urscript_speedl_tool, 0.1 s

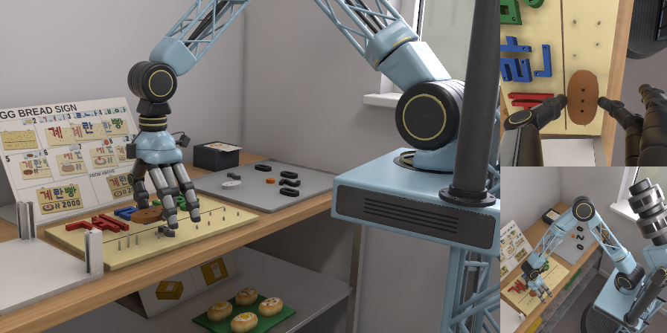R -200 402 1167, 0 100 0, 72 0 -69, 54, tips 0 -41 176, 30 103 172, 0 36 178, -30 102 172. Camera 490, 1 25 97, 100 -3 0

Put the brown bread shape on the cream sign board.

speedl(in_tool([-0.171, 0.015, 0.005, 0.00, 0.00, 0.00]), a=5)
rq_move(190)
set_thumb([0.000, 0.000, 0.000])
set_index([0.000, 0.000, 0.000])
set_middle([0.000, 0.000, 0.000])
set_ring([0.000, 0.000, 0.000])
